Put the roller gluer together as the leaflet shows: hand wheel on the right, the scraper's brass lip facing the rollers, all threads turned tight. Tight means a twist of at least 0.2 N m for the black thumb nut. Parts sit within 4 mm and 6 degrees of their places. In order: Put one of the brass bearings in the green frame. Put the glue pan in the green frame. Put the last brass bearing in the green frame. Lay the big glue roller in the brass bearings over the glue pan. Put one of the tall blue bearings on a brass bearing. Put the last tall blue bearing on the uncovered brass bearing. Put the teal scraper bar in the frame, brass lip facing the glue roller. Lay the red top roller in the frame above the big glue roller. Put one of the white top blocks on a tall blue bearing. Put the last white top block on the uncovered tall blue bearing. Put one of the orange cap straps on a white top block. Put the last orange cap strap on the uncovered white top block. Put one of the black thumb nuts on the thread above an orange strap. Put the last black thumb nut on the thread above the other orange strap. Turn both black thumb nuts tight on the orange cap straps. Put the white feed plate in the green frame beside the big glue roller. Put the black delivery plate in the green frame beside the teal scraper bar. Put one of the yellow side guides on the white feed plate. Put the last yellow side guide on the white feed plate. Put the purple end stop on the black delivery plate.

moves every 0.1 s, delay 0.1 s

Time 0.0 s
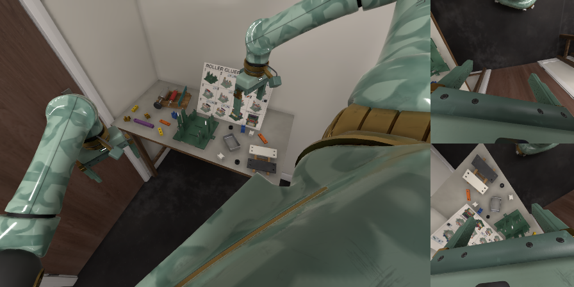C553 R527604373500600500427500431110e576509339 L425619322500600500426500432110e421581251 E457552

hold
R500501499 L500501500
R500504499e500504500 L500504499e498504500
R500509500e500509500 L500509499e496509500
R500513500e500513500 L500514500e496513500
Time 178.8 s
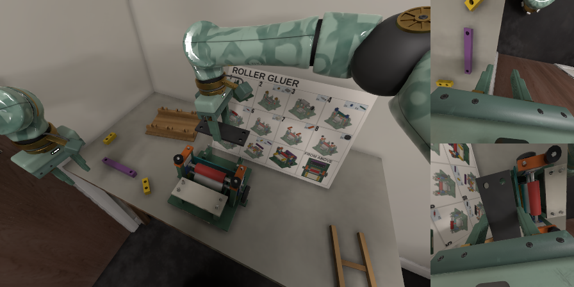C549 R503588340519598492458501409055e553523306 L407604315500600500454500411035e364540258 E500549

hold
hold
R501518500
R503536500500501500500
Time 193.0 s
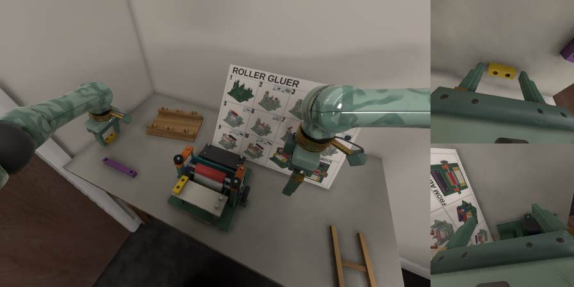C549 R549603315500600501457501410110e613532285 L394631375475596509465500406069e407558300 E500549

hold
L500500499
L500500499500499500460
L500500500500499500460
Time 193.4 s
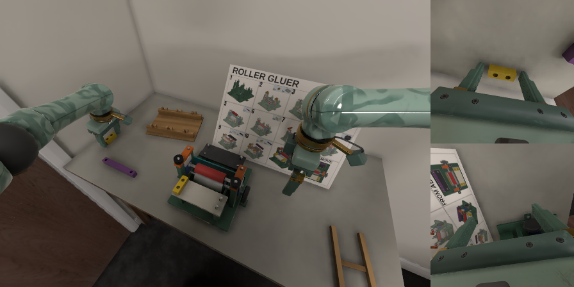C549 R549603315500600501457501410110e613532285 L394632375475596510465500406069e407559300 E500549

L500500500500500499460
L501500500500501499490
L500500499500500500490
L500500499500500500490
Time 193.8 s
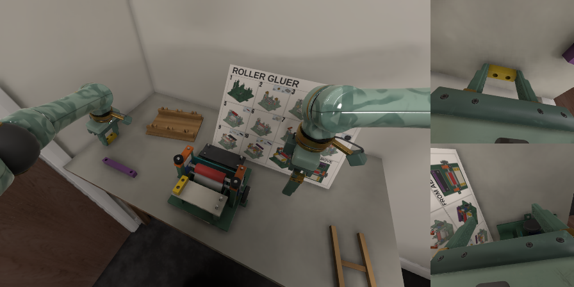C549 R548603315500600501457501410110e613532285 L394632375476597509465500406051e408559300 E500549

L500500500500500500500
hold
hold
hold
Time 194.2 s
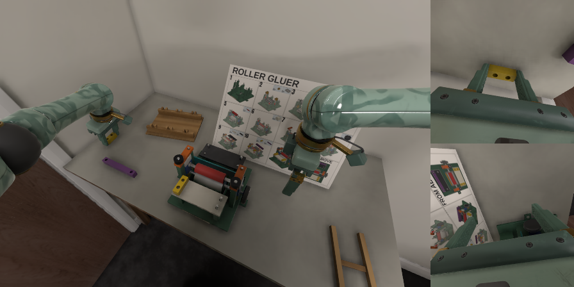C549 R548603315500600501457501410110e613532285 L394632375476597509466500406051e408559300 E500549

hold
L501490498500501500500
L503479496499504500500
L510472486496512499500e469481489
L520470475493521498500e463479483
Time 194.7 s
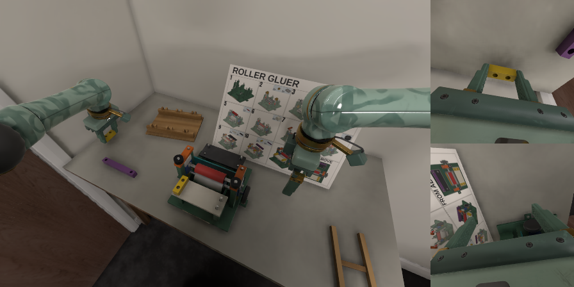C549 R549603315500600501457501410110e613532285 L395626374476597509461499408051e404556299 E500549

L529469465491529497500e464481480
L535469460490535496500e470483481
L538472459490539496500
L540474459490541496500
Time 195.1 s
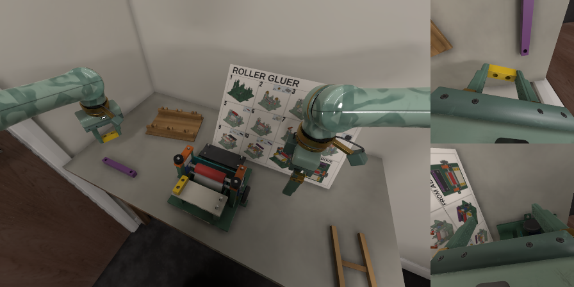C549 R549603315500600501457501410110e613531285 L408613358484598507423492437051e388548291 E500549

L541477460491542495500
L542479462492542495500
L542481463493542495500
L543482465494542494500
